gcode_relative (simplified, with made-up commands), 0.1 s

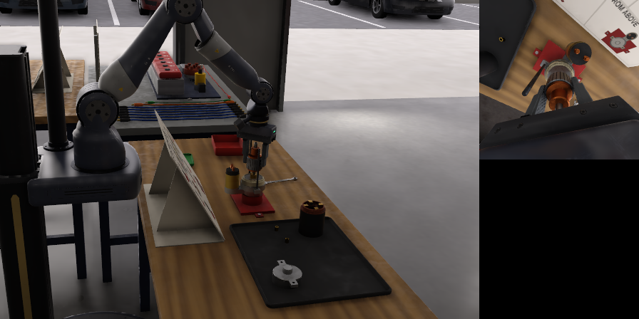R 526 -2 150, -1 0 -100, -77 64 1, 49. Base. Camera 40 -1538 783, 26 90 -36, 97 -26 4

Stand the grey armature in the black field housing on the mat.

G91 G1 X-0.7 Y0.0 Z24.9 A0.0 B0.0 C0.0 S39.4
